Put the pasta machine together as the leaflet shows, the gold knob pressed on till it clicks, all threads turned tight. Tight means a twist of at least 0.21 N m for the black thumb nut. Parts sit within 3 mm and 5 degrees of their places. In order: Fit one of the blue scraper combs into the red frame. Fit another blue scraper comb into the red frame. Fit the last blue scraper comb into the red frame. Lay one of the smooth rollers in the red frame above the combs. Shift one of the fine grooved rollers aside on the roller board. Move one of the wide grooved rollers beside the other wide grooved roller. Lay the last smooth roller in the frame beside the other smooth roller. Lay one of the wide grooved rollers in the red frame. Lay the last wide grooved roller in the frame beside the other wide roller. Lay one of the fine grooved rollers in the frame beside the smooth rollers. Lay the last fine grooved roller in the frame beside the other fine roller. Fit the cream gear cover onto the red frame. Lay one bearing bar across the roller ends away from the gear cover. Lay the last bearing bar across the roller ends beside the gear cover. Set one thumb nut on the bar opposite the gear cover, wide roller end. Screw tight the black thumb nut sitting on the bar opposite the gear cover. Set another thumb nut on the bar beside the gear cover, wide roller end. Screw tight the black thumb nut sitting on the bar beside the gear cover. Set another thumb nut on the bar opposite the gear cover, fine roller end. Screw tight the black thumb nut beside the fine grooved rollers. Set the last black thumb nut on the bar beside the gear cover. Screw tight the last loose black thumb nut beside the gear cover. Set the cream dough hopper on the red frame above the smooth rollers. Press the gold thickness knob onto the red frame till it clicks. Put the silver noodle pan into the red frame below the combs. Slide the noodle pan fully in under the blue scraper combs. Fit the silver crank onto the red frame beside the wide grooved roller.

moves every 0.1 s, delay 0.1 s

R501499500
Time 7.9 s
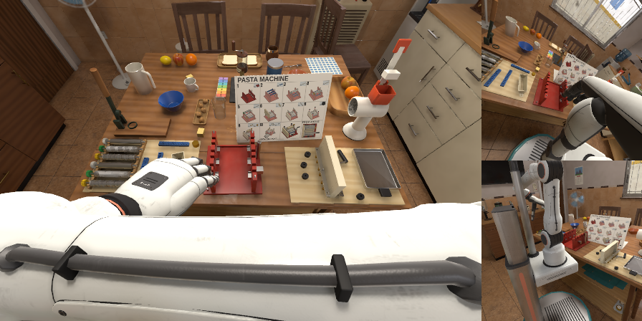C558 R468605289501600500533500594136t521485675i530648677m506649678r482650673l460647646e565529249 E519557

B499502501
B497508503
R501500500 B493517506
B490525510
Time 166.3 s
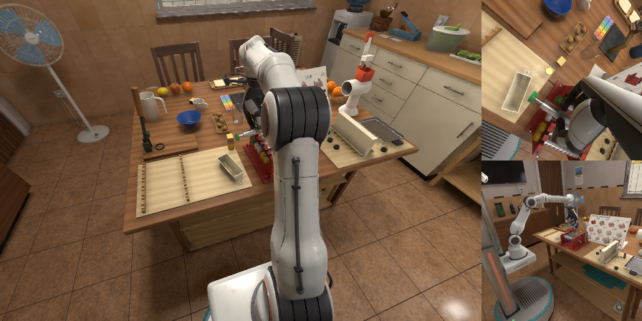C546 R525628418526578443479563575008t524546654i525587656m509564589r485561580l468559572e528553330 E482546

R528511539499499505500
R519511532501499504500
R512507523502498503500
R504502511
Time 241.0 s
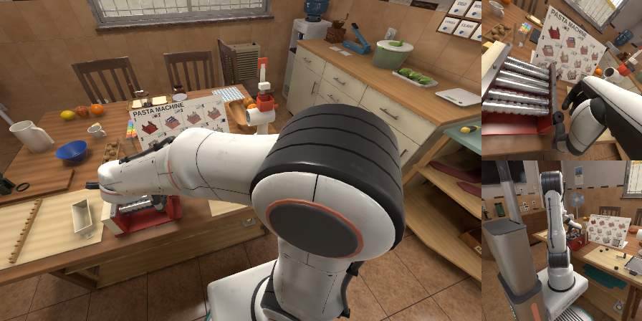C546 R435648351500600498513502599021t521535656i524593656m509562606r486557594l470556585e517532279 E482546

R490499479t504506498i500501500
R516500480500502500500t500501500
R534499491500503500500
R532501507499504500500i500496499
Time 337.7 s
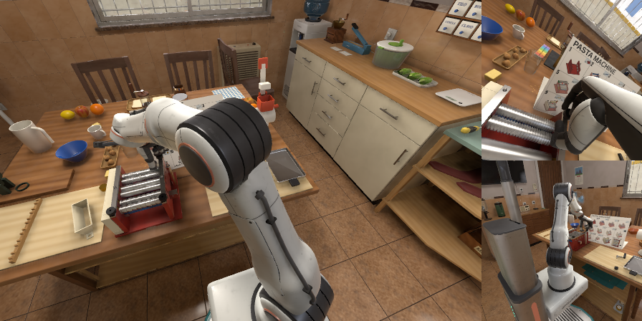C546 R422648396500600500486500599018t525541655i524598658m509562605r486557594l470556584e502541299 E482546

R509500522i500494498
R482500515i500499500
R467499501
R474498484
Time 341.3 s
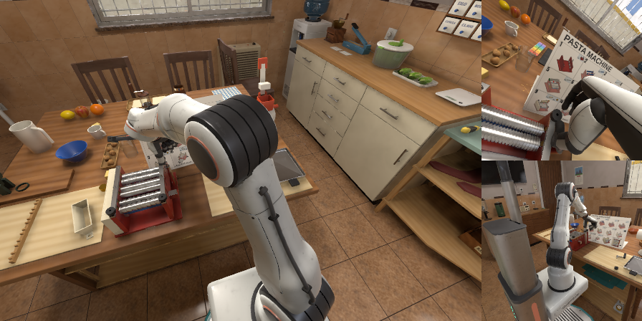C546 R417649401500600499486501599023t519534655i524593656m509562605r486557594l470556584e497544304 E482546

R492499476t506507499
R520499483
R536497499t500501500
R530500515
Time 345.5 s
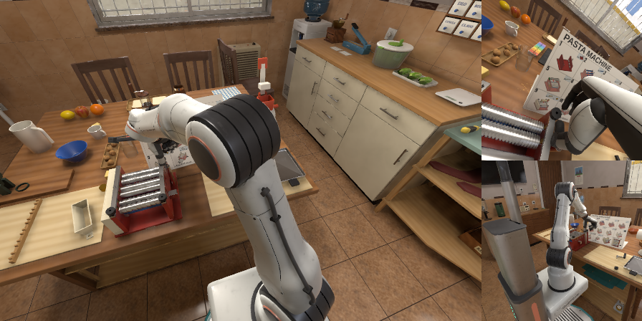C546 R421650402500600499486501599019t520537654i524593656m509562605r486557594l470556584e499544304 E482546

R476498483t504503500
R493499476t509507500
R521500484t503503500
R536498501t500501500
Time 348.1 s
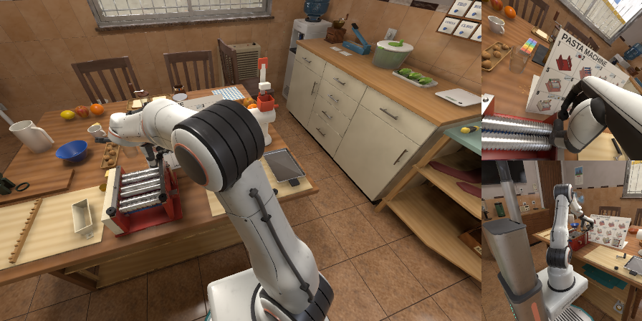C546 R419649398501600500502500600014t529542656i524592657m509562605r486557594l470556584e496544302 E482546

Rt496505499
hold
Rt495505499
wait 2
Rt495505498
hold
Rt496503497i501497498
Rt496510495i502490496m500500497r500500497l500500498
Rt497518491i503483492m500500495r500500496l501500496
Rt498524489i504479490r500500496l501501496
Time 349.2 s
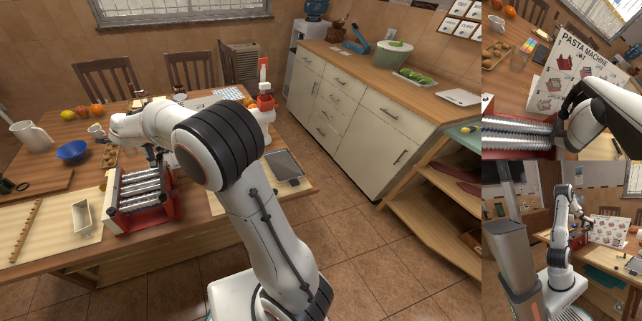C546 R419650398501600500502500600007t531546654i525588655m509562601r486557591l470556581e496544302 E482546

Rm500500495r500500496l501501496
Rt496520490i503481490m500500496r500500496l501501497
Rt496520490i503480490m500500496r500501496l501501497
Rt496520490m500500496r500501496l500501497
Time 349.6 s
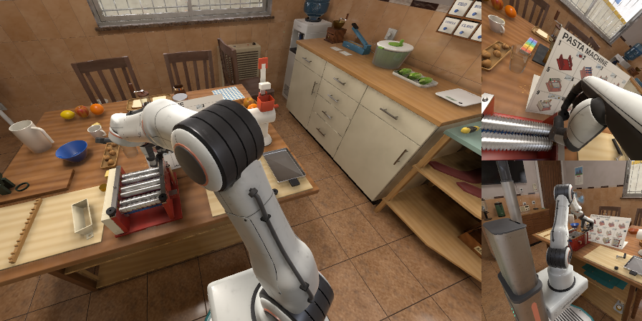C546 R419650398501600500502500600006t531548654i525588655m509562596r486557586l470557578e496544302 E482546

Rm500500496r500501496l500501497
Rm500500496r500501496l500501497
R505499499501501500500m500501496r499501496l500501497
R505499499501507500500
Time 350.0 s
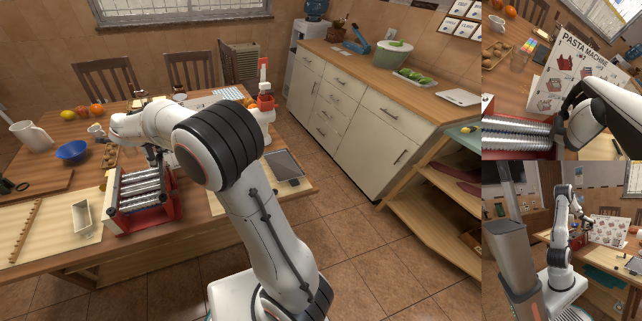C546 R419650398501600501504499600006t531548654i525588655m509563590r486559581l469559573e496544302 E482546

R504499499500513501500m500502498r499502498
R504499499500516500500
R505499499500517500500
R505499499500517500500
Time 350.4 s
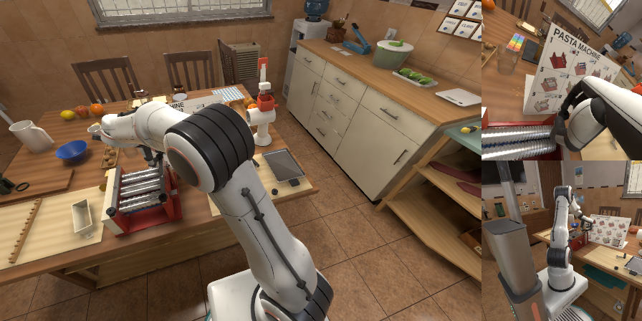C546 R419650398500600501524499597007t528547654i525587655m509564589r485560580l469559573e492547303 E482546

R505499499500517500500
R505499499500517500500
R505499498499517500500
R505499498499517500500
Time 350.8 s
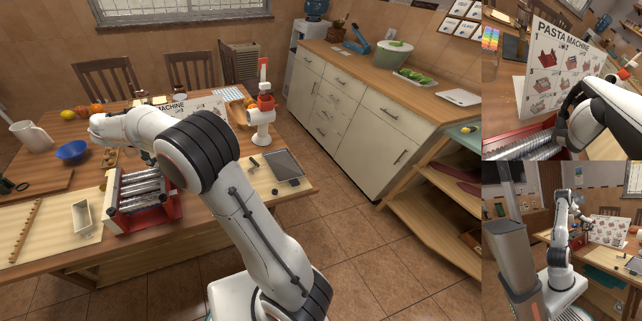C546 R419650398500600501547499588008t525546654i526587655m509564589r485560580l469559573e487551306 E482546

R505500498500517500500t504522489r500501499
R501498499500496500500
hold
hold
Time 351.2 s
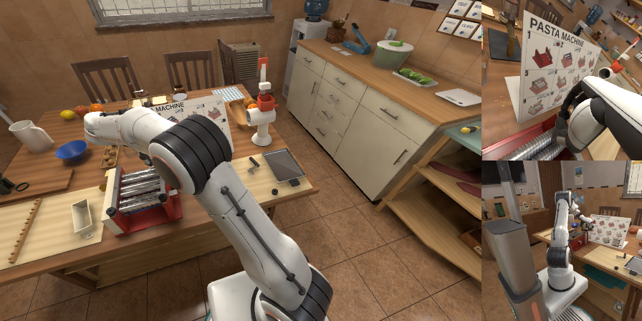C546 R419650398501600500549499587008t526546654i525587655m509564589r486561579l469559572e485552307 E482546

hold
R502498499
Rt502516493i502487494
Rt501505498i501496498
Rt500499500i500501500
Rt500499500
Rt500498500i500501500
Rt500498500i500501500
Rt500497499i500502499
hold
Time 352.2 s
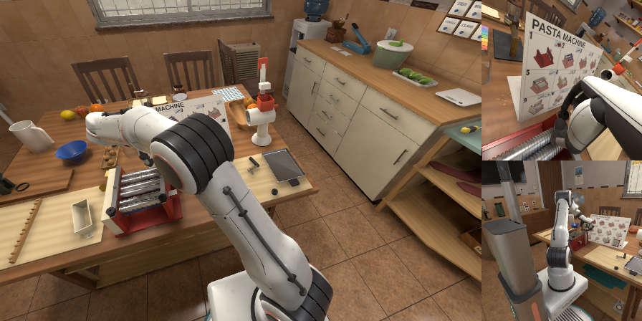C546 R419650398501600500549499587014t526542654i525591655m509564589r486561579l469559572e485552307 E482546

Rt500499500
Ri499501501m500499505r500499502l500499502
Rt499499500m500498510r500499505l500499505
Rt499499500i500501501m500497511r501496507l501496506
Ri500501501m500499509r500498508l501498507
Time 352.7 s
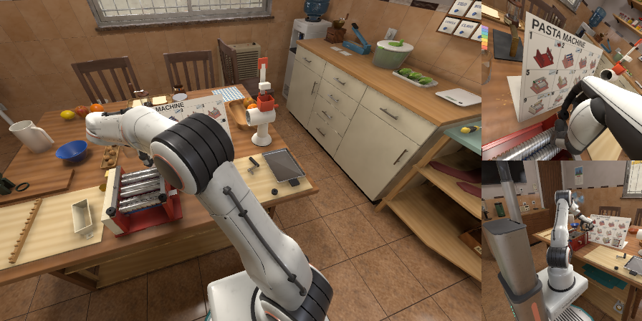C546 R419650398500600500549500587015t525541654i525592656m509561600r486557586l469556578e485552307 E482546

Rt499500501m500500506r500500506l500500505
Rr499500506l501500505
R501499499500499500500t499500500m499500502r500500503
R502499499500493500500r500500503
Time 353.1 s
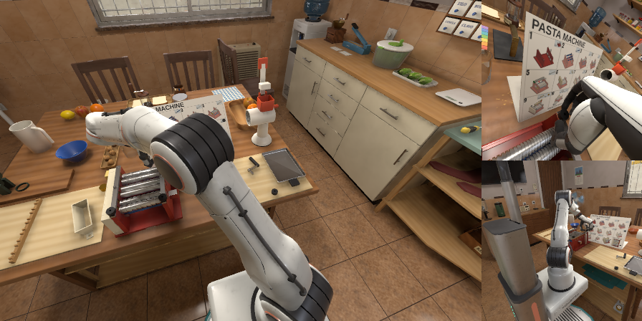C546 R419650398501600500548500587015t524541655i525593657m509562604r486557592l470555584e485552306 E482546

R502498499500487500500r500500501l500500501
R503497499500484501500m500500501r500500501
R503497500500483501500
R503497499500484501500
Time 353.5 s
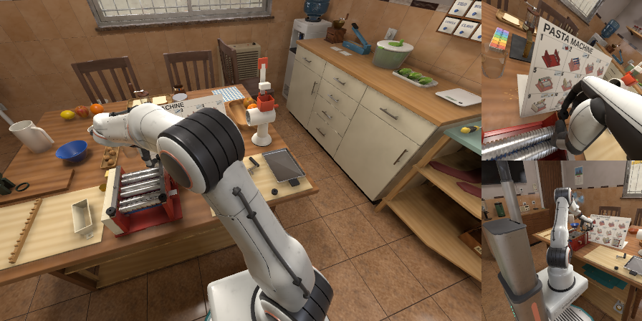C546 R419649398500600500524500597016t524540654i525593657m509562605r486557593l469555585e491548304 E482546

R503497499500487500500
R502497499501493500500
R501499500501498501500
R501499499500500501500
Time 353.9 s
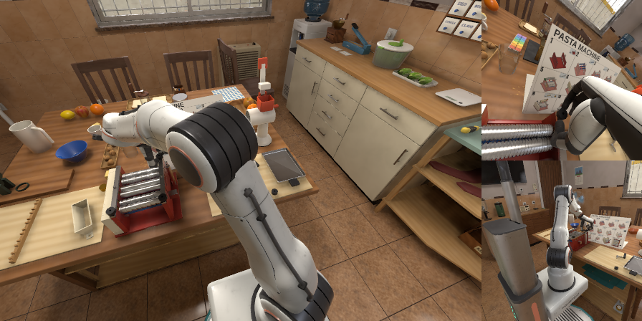C546 R420649398500600500515500599016t524540654i525593657m509562605r486557593l469555585e494545303 E482546

Rt500503500i500496500
Rt500505500i500495500
Ri500495500
Ri500500499
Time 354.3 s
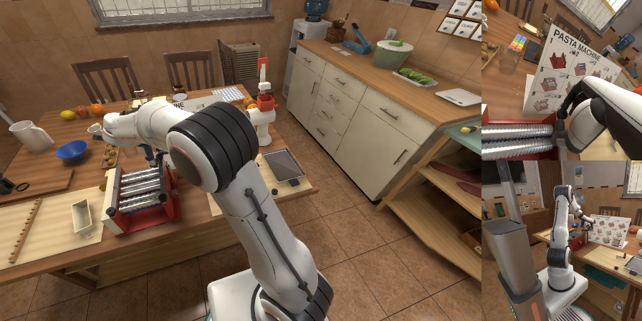C546 R420649398500600500515500599010t524544655i524590657m509561605r486557593l469555585e494545303 E482546

Rt500497500i500498499
Rt501506497i502490496m500500497r500500498l501500498
Rt502515493i503481491m500499495r500500496l501501496
Rt502521490i504477488r500500496
R501498499t502519491i504479489m500500495r500500496l501501496
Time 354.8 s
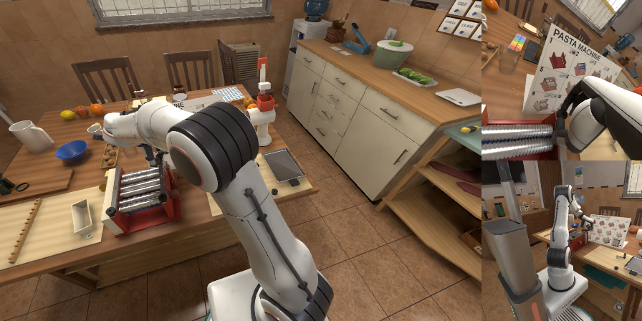C546 R420649398500600500515500599007t525546653i525588656m509561601r486557590l470556581e494545303 E482546

Rt502520491i504478489m500500495r500500496l501501497
Rr500501496l501501497
Rm500500496r500501496l500501497
Rm500500496r500501496l500501497
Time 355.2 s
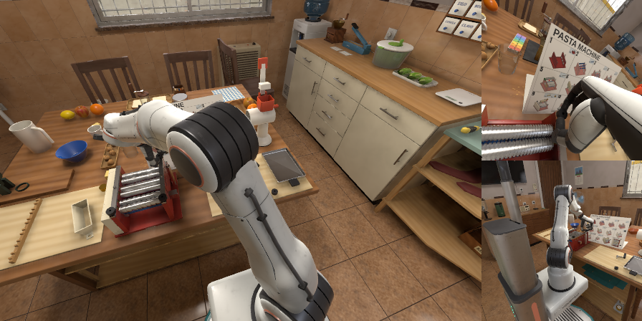C546 R420649398500600500516500599007t525547653i525588656m509561595r486558585l470558577e494545303 E482546

R501498499500501500500
R501498499500507500500m500501497r499501496l500501497
R501498499500513500500
R500498498500516500500m500502498r499501497l500501498
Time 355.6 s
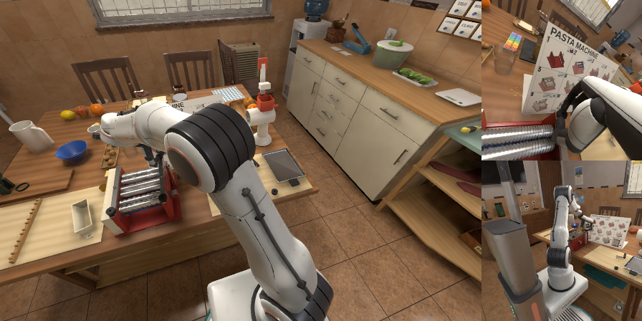C546 R420649398500600500526500597007t524547653i525587656m509562591r486559581l469559573e492547303 E482546

R501498498500516500500m500502498r500502498
R501498498500516500500
R501498498500516500500
R501499498500516500500
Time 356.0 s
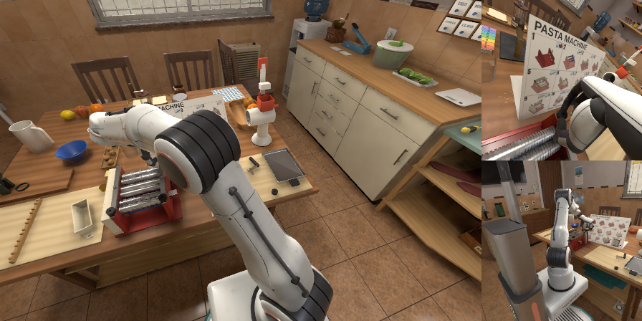C546 R420649397500600500548500588007t521547653i525587656m509564589r486561579l469559572e487551306 E482546

R501499498500517500500
R501499498499517500500
R501499498499517500500
R501499498500517500500
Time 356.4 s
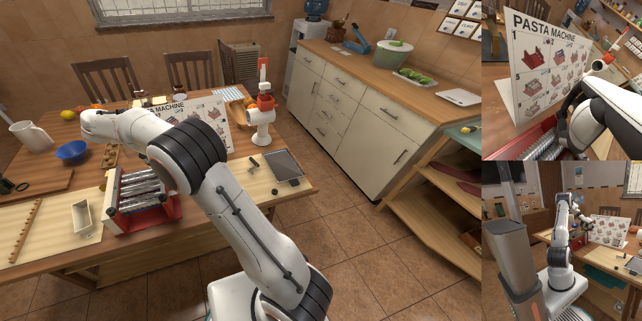C546 R420649397500600500569500573007t520547653i525586656m509564589r486561579l469559572e481557309 E482546

R501499497500515500500t509520491i504480490
R501499497499509500500
hold
R501499498
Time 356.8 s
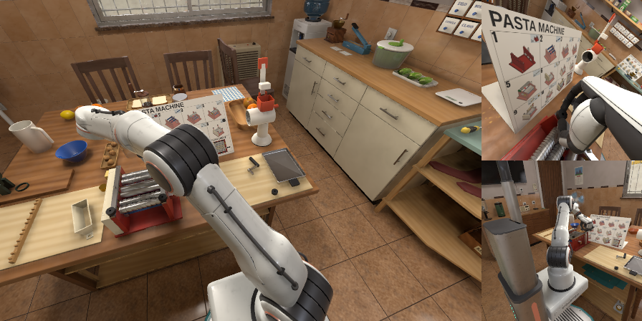C546 R420649397500600500578500563007t520547654i526586656m509564589r486561579l469559572e478561311 E482546

R501499498500501500500
hold
R501499498500502500500
R501499498500507500500
R501499498500513500500
R501499498500515500500t510520490
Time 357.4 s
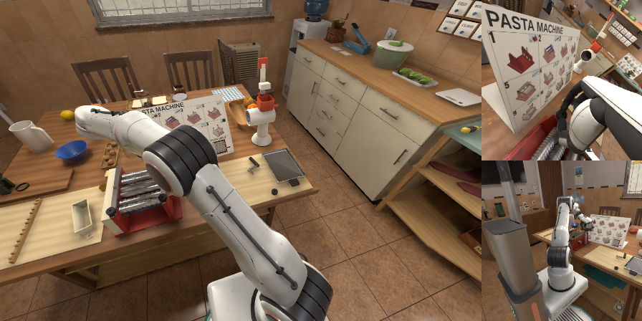C546 R420649397500600501583500555007t520547654i526586656m509564589r486561579l469559572e476564313 E482546

R500499498499515500500
R500499498499515500500
R501499498500515500500
R501499498500515500500
